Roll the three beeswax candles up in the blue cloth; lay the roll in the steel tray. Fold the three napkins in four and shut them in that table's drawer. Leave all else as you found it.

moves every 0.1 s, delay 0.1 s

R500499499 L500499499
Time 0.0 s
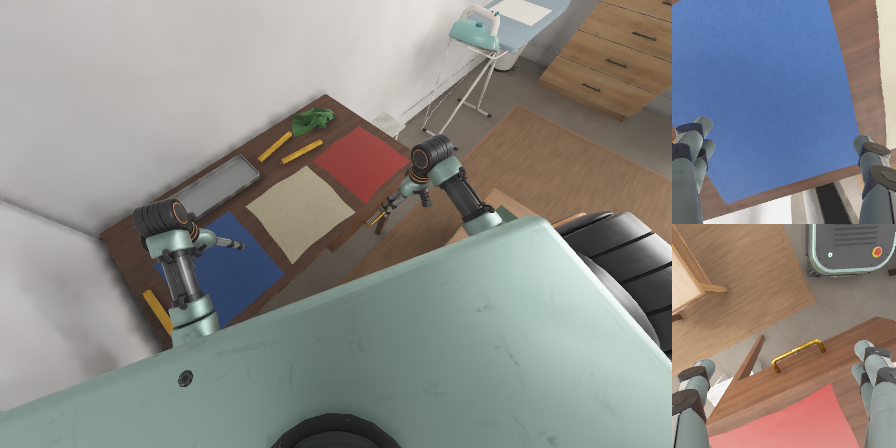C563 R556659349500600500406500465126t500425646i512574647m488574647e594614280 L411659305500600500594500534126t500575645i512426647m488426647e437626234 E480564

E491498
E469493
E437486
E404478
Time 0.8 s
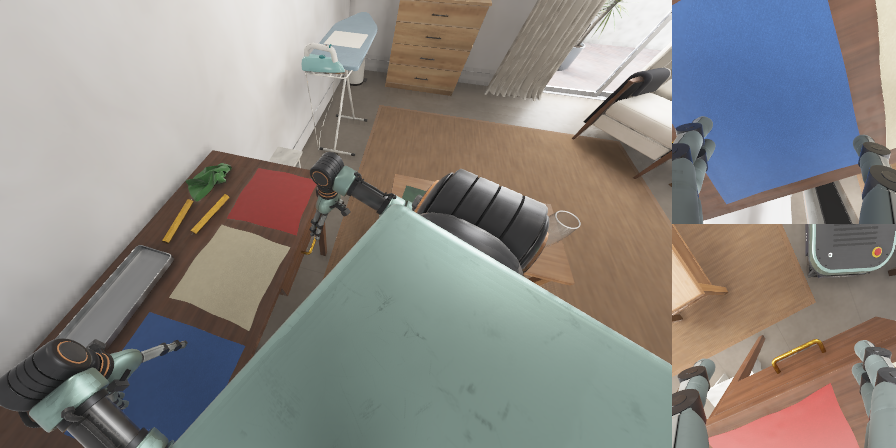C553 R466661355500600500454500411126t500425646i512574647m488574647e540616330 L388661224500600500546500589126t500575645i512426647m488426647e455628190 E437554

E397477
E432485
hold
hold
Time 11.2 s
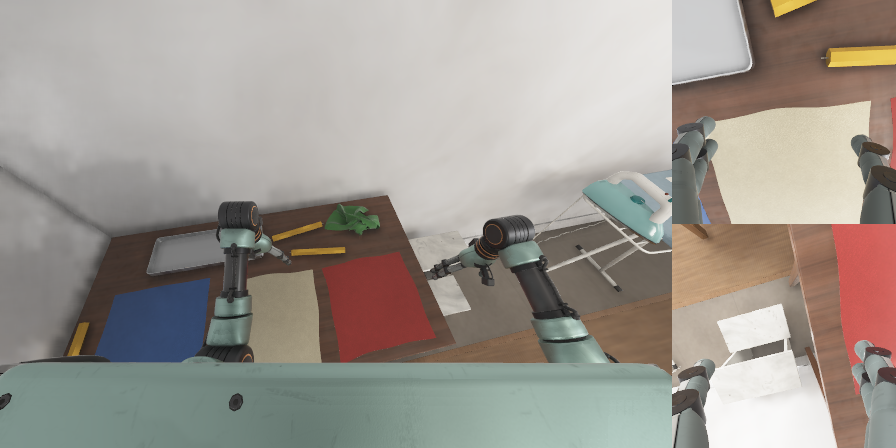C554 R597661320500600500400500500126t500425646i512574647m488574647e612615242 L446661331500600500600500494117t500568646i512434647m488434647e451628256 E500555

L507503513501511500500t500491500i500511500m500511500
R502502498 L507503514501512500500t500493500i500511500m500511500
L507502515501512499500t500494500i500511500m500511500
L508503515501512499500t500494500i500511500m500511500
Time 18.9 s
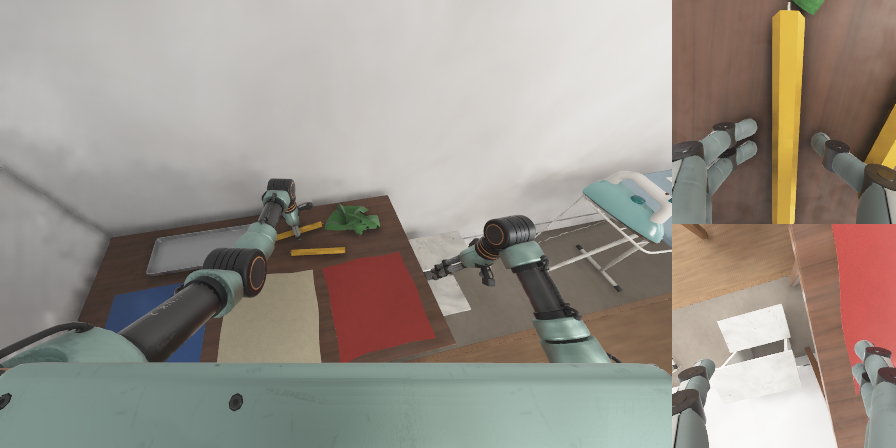C555 R597661319500600499400500500126t500425646i512574647m488574647e612614241 L463684374507600502533500406047t500533646i512468647m488468647e455605296 E500555

Lt500495500i500505500m500505500
Lt500495500i500505500m500505500
Lt500495500i500505500m500505500
Lt500495500i500505500m500505500
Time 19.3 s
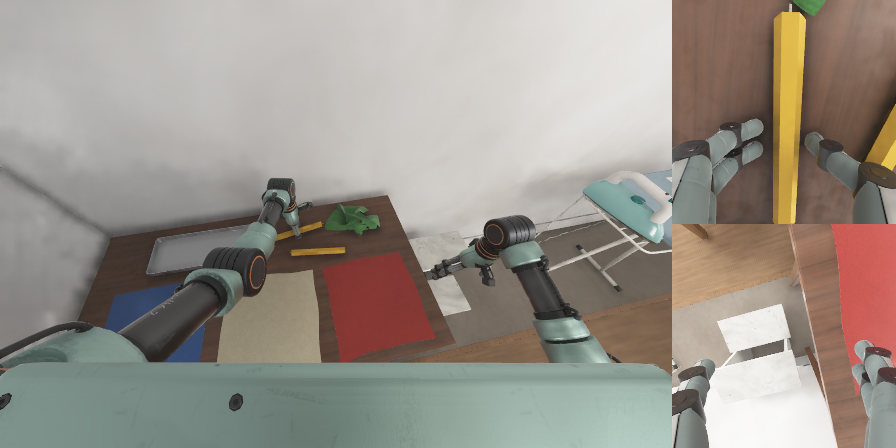C555 R597661319500600500400500500126t500425646i512574647m488574647e612614241 L463684374507600502533500406036t500527646i512474647m488474647e455604296 E500555

Lt500495500i500505500m500505500
Lt500495500i500505500m500505500
Lt500495500i500505500m500505500
Lt500495500i500505500m500505500
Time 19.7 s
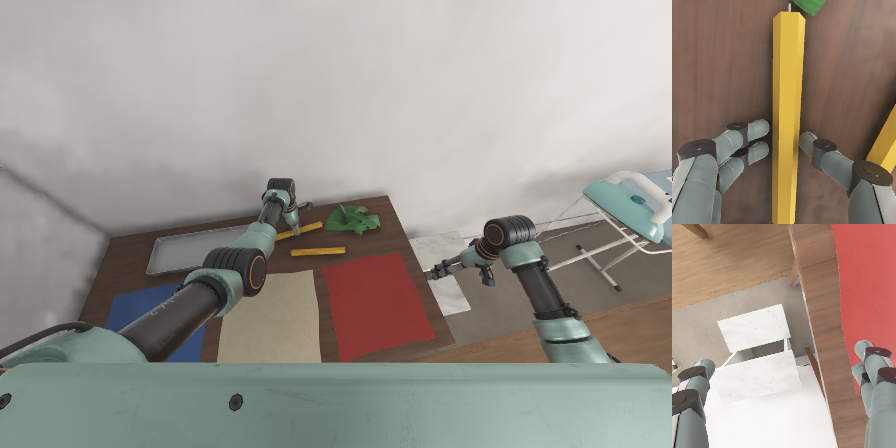C555 R597661319500600500400500500126t500425646i512574647m488574647e612614241 L463684374507600502533500406024t500521646i512480647m488479647e455605296 E500555

Lt500495500i500505500m500505500
Lt500499500i500501500m500501500
Lt500494498i500504499m500503499
Lt500489495i500507497m500507497
Lt500486494i500510496m500510496
hold
Li500511496m500510496
Lm500510497
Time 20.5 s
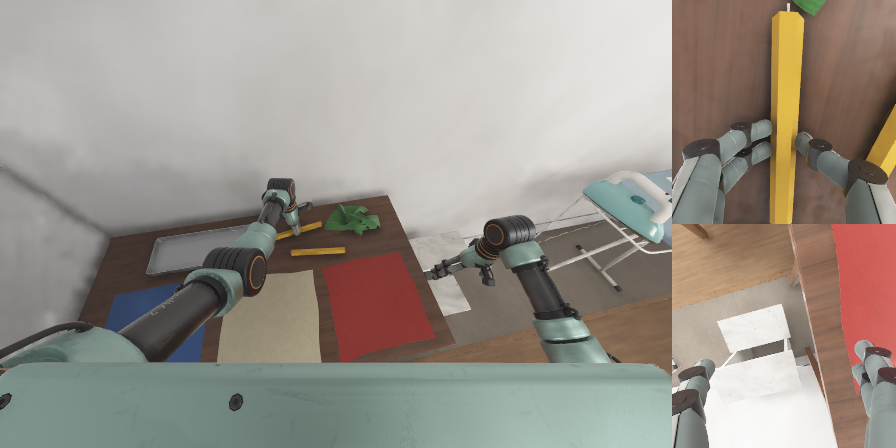C555 R597661319500600500400500500126t500425646i512574647m488574647e612614241 L463684374507600502533500406019t500518645i512482646m488482646e455605296 E500555

Li500510497
hold
hold
L501496498
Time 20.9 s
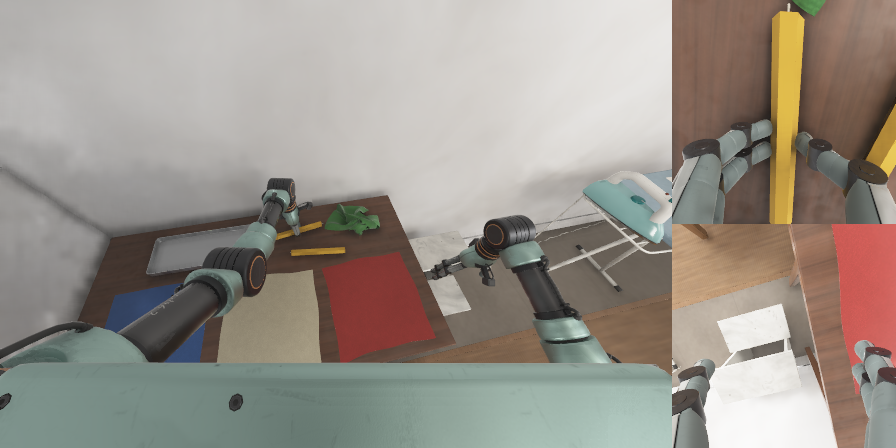C555 R597661319500600500400500500126t500425646i512574647m488574647e612614241 L463684374507600502533500406019t500518645i512482646m488482646e455605296 E500555

L501491497
L501487496
L501486496
L501487496
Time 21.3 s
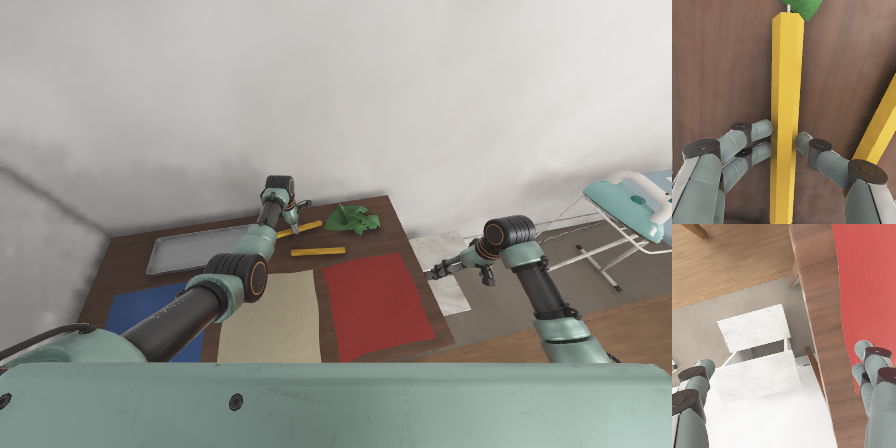C555 R597661319500600499400500500126t500425646i512574647m488574647e612614241 L463679373507600502534500406017t500517645i512483646m488483646e456607293 E500555

L500488495500501500500
L499489493500503500500
L497489491500504500500
L494491487500505499500
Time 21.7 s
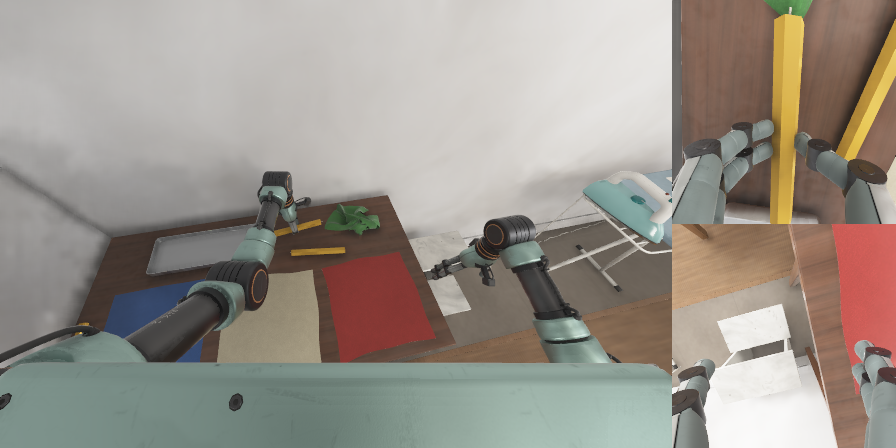C555 R597661319500600499400500500126t500425646i512574647m488574647e612614241 L462674370507600502530500405017t500517645i512483646m488483646e456611289 E500555

L491491484500506499500
L489491482500505500500
L488491480500505500500
L487491479500505499500
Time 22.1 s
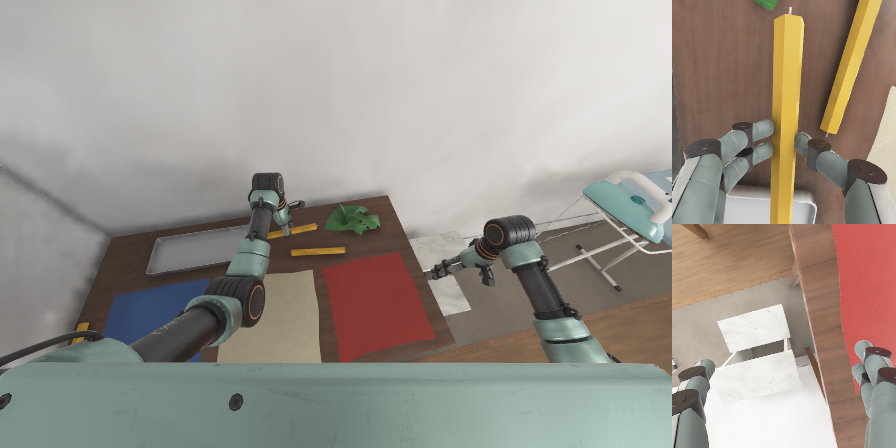C555 R597661319500600499400500500126t500425646i512574647m488574647e612614241 L457670363508600502522500403017t500517645i512483646m488483646e453616282 E500555

L486492478500504499500
L486493478500504500500
L486493478500504500500
L488493480500503499500
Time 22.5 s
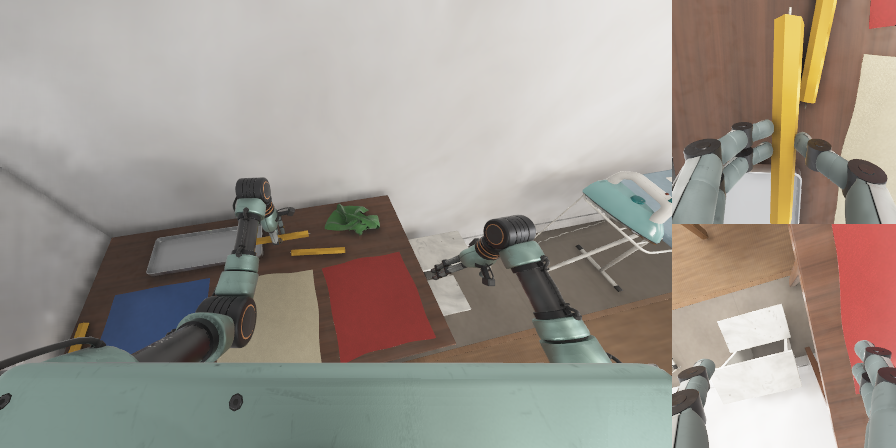C554 R597661319500600499400500500126t500425646i512574647m488574647e612614241 L450666352510600502516500401017t500517645i512483646m488483646e449622274 E500555

L489494482500503500500
L491495485500503500500
L493496488
L497498493499501500500
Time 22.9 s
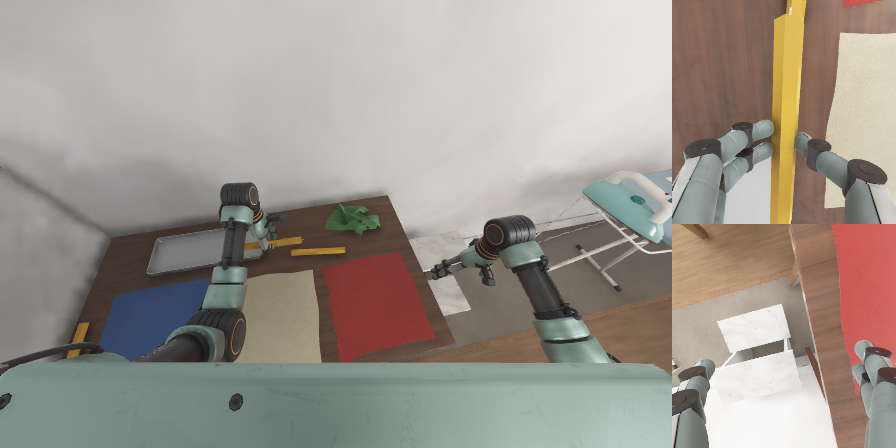C554 R597661319500600500400500500126t500425646i512574647m488574647e613614242 L445663347510599502512501401017t500517645i512483646m488483646e444624269 E500555

hold
hold
hold
hold
hold
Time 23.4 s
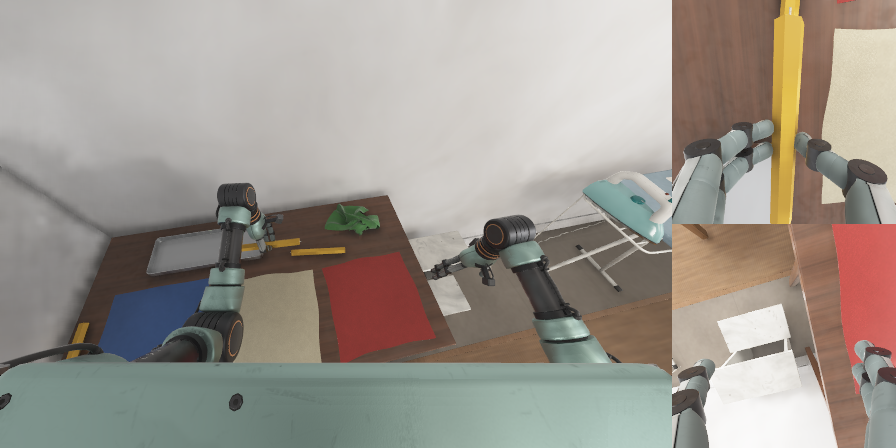C554 R597661319500600500400500500126t500425646i512574647m488574647e612614241 L445663347510599501512500401017t500517645i512483646m488483646e444624269 E500555

B500501504
B500502515
B499505531
B499507546
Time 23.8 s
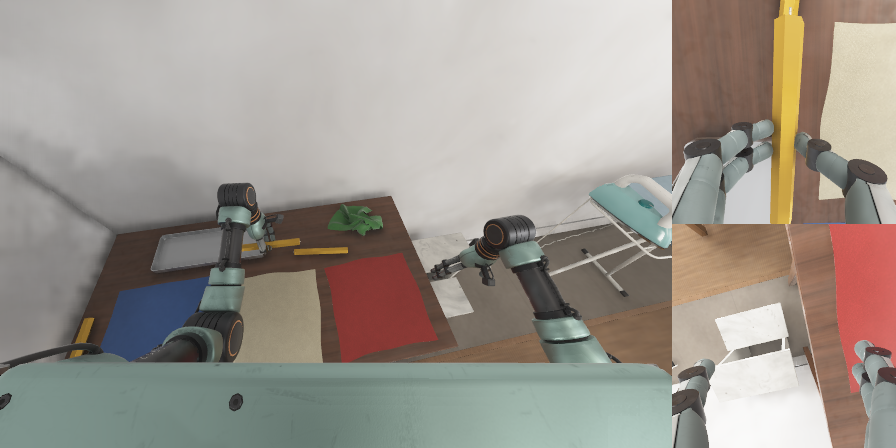C555 R596661319500600500400500500126t500425646i512574647m488574647e611614241 L445663347510600501512500401017t500517645i512483646m488483646e443624269 E500555

L499501498 B498509557
B498510563
Lt500489496i500510496m500510496 B497511567
B498510567
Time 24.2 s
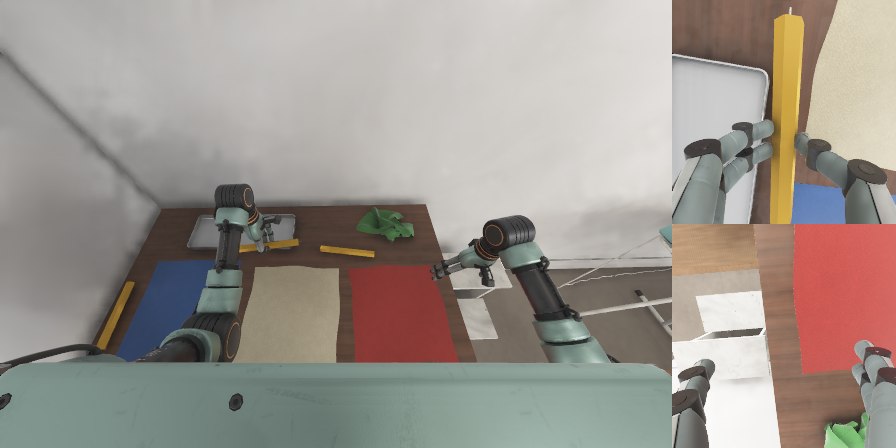C555 R594661316499600499400499500126t500425646i512574647m488574647e609614236 L442663343510600500512499401017t500517645i512483646m488483646e438624263 E500555

B498510562
B499508553
B500506540
B500503526
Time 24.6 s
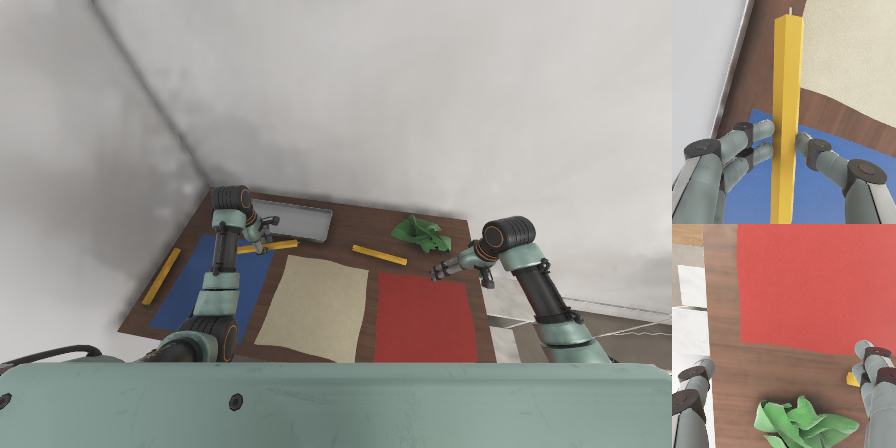C555 R594660316500600499400500500126t500425646i512574647m488574647e610614237 L442663343510599501512500401017t500517645i512483646m488483646e439624263 E500555

B500500510
hold
hold
hold
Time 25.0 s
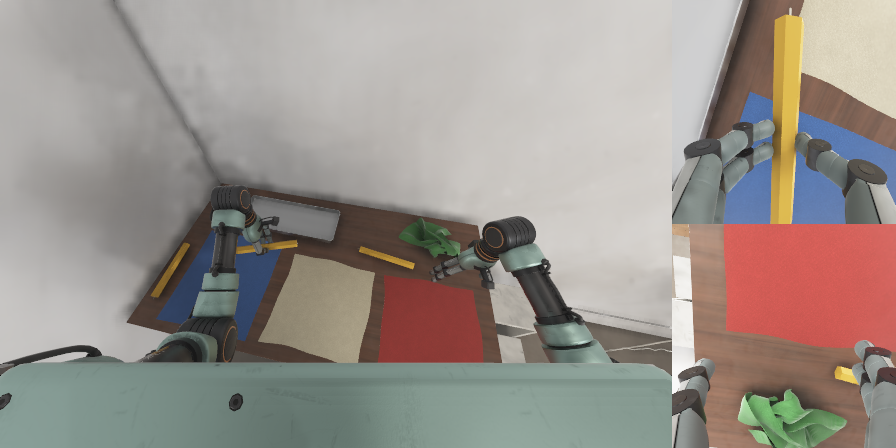C555 R593660315500600499400500500126t500425646i512574647m488574647e609614235 L441663342510599501512500401017t500517645i512483646m488483646e437624262 E500555

R502500498
Li500505499
Lt500495499i500503500m500504500
Lt500496499
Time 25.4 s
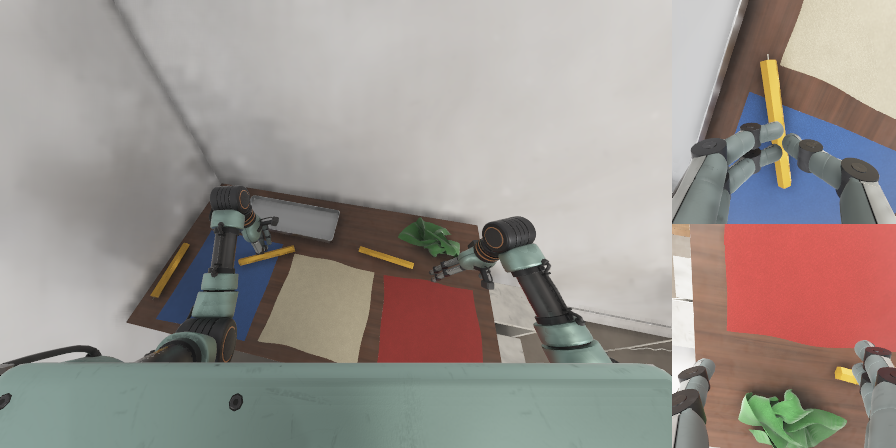C555 R593660315500600499400500500126t500425646i512574647m488574647e609614235 L441663342510599501512500401000t500506641i512492643m488493643e437624262 E500555

R502500497 Lt500504505i500498503m500497504
L501500498t500504504i500498503m500498503
Lt500503504i500499503m500500503
Lt500498501i500503501m500503501
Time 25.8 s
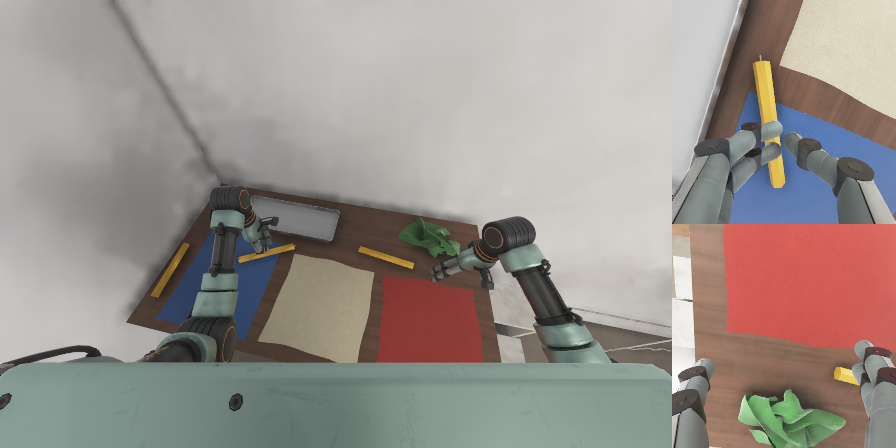C555 R592660315500600499400500500126t500425646i512574647m488574647e609614235 L441663342510599501512500401001t500509645i512490647m488491647e436624262 E500555

Lt500496500i500504500m500505500
Lt500497500i500505500m500505500
Lt500496498i500504498m500504498
Lt500491496i500507497m500508497
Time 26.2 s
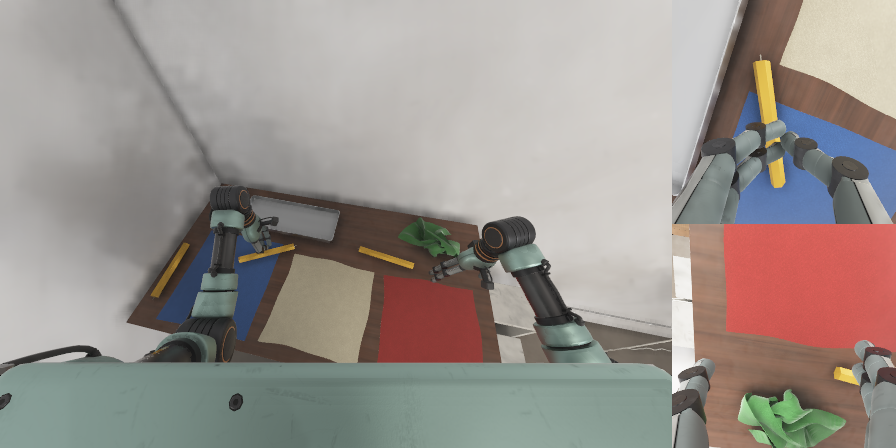C555 R592660315500600499400500500126t500425646i512574647m488574647e609614235 L441663342510599501512500401000t500505645i512495646m488495646e436624262 E500555

Lt500487494i500509496m500510495
hold
R502500498 L501500498t500490495
hold
hold
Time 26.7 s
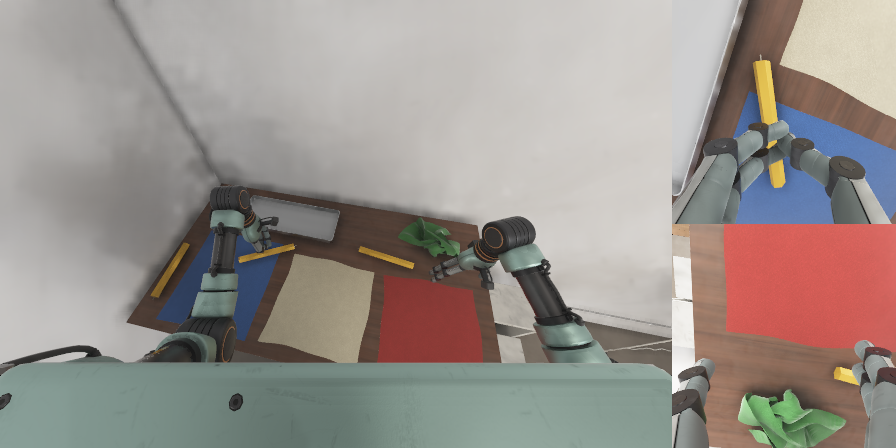C555 R592660315500600499400500500126t500425646i512574647m488574647e609614235 L441663342510599501512500401000t500502644i512496646m488497646e436624262 E500555

R502501497 Lt500491495m500508496
hold
Rt500503500i500497500m500497500 Lt500493496i500505497m500506497
R500501500500504500500t500512500i500489500m500489500 Lt500500499i500501500m500501500
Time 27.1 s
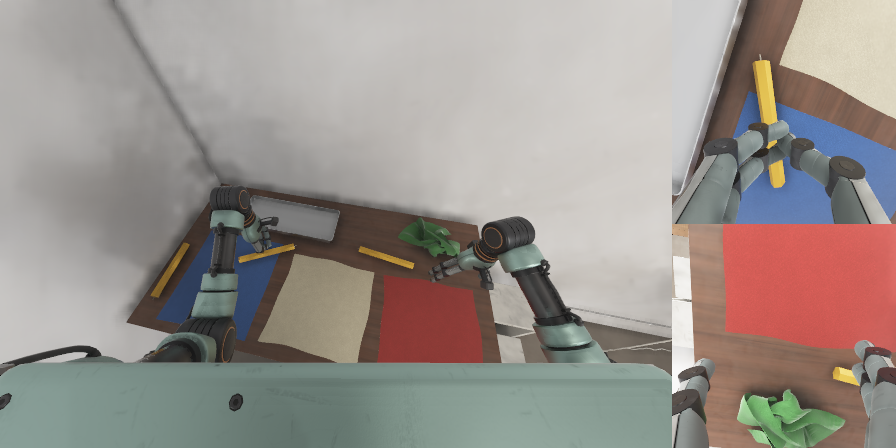C555 R592660315500600499400500500126t500426646i512573647m488573647e608614235 L441663342510599501512500401000t500503644i512496646m488497646e436624262 E500555

R496502502500508501500i500488500m500488500 Lt500501500i500499500m500499500
R494503503500510501500t500510499i500489499m500489499
R493503504500512500500t500507499i500490499m500490499 Lm500501500
R492503505500513500500t500506500i500489500m500489500
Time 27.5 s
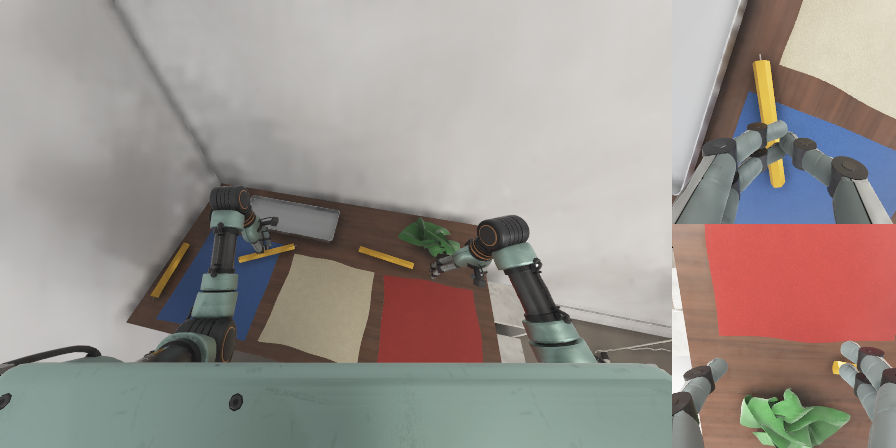C555 R588661317499600499401499514101t500439645i512558647m488558647e603618237 L441663342510599501512500401000t500504644i512495646m488495646e436624262 E500555

R491503505500513500500t500506500i500488500m500488500 Li500501500
R491503505500514501500t500506500i500487500m500487500
R491503505500515501500t500508500i500488500m500488500 Lm500501499
R490503506500516500500t500508500i500488500m500488500
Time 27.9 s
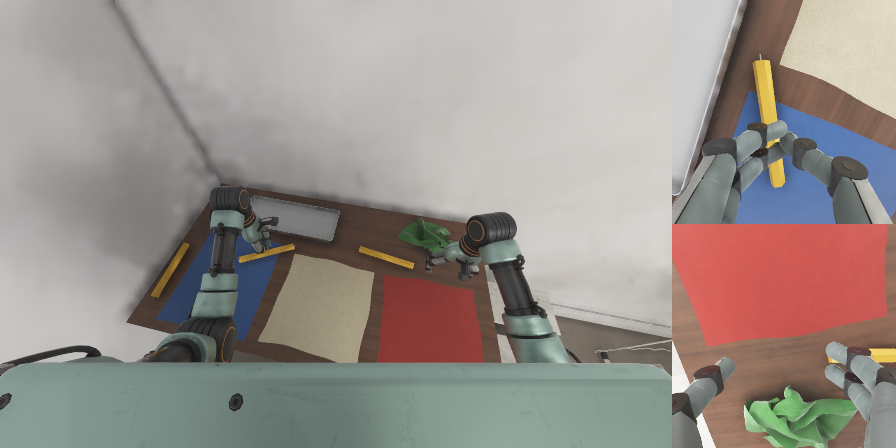C555 R583662320498600499407499538076t500448646i512542647m488542647e595621241 L441663342510599501512500401000t500505644i512495646m488496646e436624262 E500555

R489503506500516500500t500509500i500495500m500495500 Lt500498499i500502499
R488503506500516501500t500509500i500495500m500495500
R488503507500517501500t500509500 Lt500498500m500502500
R488504507500517501500t500499500i500499500m500499500 Li500501500
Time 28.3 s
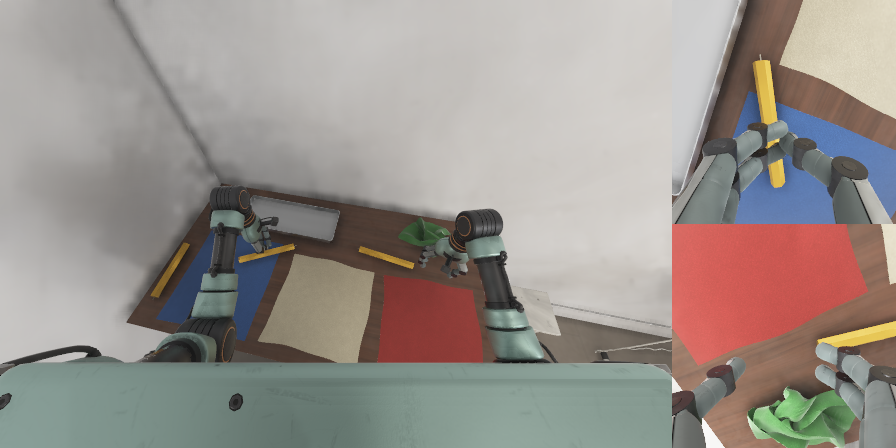C555 R577663324497600499418498557062t500458646i512536647m488536647e587625245 L441663342510599501512500401000t500504644i512495646m488495646e437624262 E500555

R488504506500517501500t500506499i500493499m500493499
R488504507500518500500t500503500i500499500m500499500 Lt500498499m500502499
R487504507500518500500t500505500
R487503507500518501500t500503500
